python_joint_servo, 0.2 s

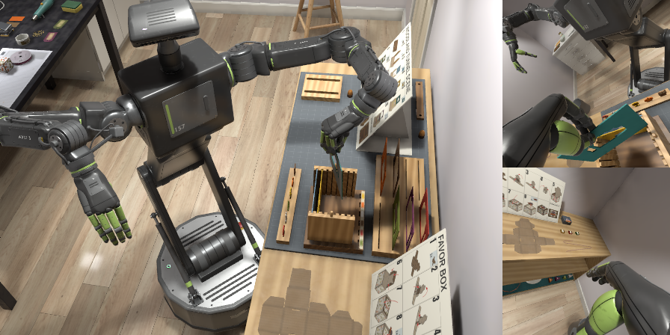R joints 15 114 13 122 104 -70 37, 374 -343 383, 0 0 -100, 100 0 0, 96, tips 15 -12 123, 21 106 124, 4 106 125, -13 107 122, -28 104 102. L joints 108 56 -93 82 137 -94 -88, 452 256 316, 12 -8 -99, 48 88 -1, 0, tips 15 -40 125, 24 -53 126, 6 -53 126, -10 -42 59, -21 -40 54. Torso joints 464. Base. Camera 1189 -407 1332, -59 32 -74, 54 84 -7
right.servo_j([0.270, 1.985, 0.226, 2.130, 1.817, -1.223, 0.640])
right.gripper.move(0.096)
right.move_thumb(0.015, -0.012, 0.123)
right.move_index(0.021, 0.106, 0.124)
right.move_middle(0.004, 0.106, 0.125)
right.move_ring(-0.013, 0.107, 0.122)
right.move_little(-0.028, 0.104, 0.102)
left.servo_j([1.891, 0.969, -1.630, 1.434, 2.383, -1.645, -1.537])
left.gripper.move(0.000)
left.move_thumb(0.015, -0.040, 0.125)
left.move_index(0.024, -0.053, 0.126)
left.move_middle(0.006, -0.053, 0.126)
left.move_ring(-0.010, -0.042, 0.059)
left.move_little(-0.021, -0.040, 0.054)
torso.move(0.464)
base.move(0.000, 0.000, 0.000)

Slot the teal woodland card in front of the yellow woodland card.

right.servo_j([0.270, 1.987, 0.228, 2.129, 1.820, -1.224, 0.640])
left.servo_j([1.845, 0.886, -1.614, 1.421, 2.395, -1.715, -1.679])
left.move_thumb(0.016, -0.046, 0.123)
left.move_index(0.023, -0.050, 0.125)
left.move_middle(0.006, -0.049, 0.124)
left.move_ring(-0.011, -0.042, 0.059)
